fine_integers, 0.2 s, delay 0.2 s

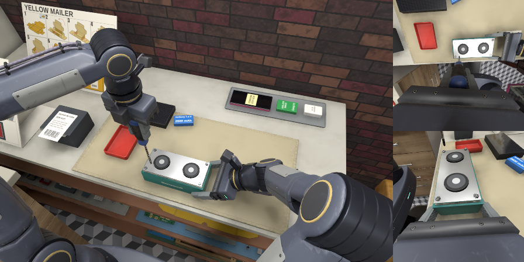R 410 -35 826, -4 82 -58, 100 5 0, 90. L 378 108 1039, 0 0 -100, -9 -100 0, 29. Base. Camera 69 -184 1542, 56 25 -79, 37 -93 -4
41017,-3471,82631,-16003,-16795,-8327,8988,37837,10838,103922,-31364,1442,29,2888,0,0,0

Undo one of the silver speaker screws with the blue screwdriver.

41004,-3454,82478,-16052,-16823,-8255,7986,37189,12019,103069,-31368,1306,47,37,-1,-1,-1
